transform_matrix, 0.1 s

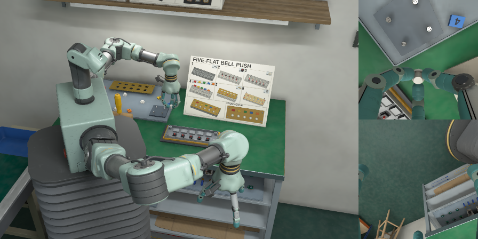R 383 -437 277, 0 0 -100, 0 100 0, 142, tips 0 -82 147, 71 41 147, -71 41 147. L 450 403 79, 0 1 -100, 49 87 1, 14, tips 0 15 146, 13 -7 146, -13 -8 146. Base. Camera -16 -1226 1254, 24 76 -60, 95 -30 0
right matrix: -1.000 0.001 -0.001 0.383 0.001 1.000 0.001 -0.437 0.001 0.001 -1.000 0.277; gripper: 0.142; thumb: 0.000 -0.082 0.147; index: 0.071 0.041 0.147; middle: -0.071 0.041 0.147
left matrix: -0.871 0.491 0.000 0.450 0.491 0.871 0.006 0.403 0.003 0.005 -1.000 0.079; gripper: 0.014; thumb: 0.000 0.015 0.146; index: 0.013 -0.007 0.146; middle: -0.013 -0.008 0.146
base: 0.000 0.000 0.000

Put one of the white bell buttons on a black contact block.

right matrix: -1.000 0.001 0.000 0.383 0.001 1.000 0.001 -0.437 0.000 0.001 -1.000 0.276
left matrix: -0.871 0.491 -0.003 0.437 0.491 0.871 0.001 0.331 0.003 -0.001 -1.000 0.079; gripper: 0.000; thumb: 0.000 0.012 0.145; index: 0.009 -0.005 0.144; middle: -0.009 -0.006 0.144
base: 0.000 0.000 -0.001
